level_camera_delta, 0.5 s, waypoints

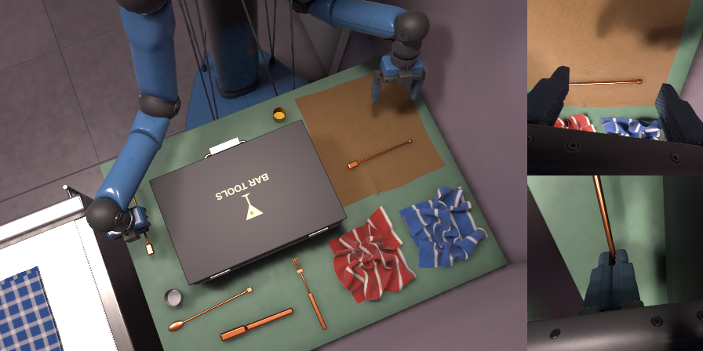R -318 1288 158, 13 99 1, 93 -12 35, 5. L 347 1220 501, 4 94 -35, 100 0 10, 94. Base. Camera 1339, 0 97 22, 100 0 0

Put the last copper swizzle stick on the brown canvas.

R504432457471485505495 L500500500 B500500500
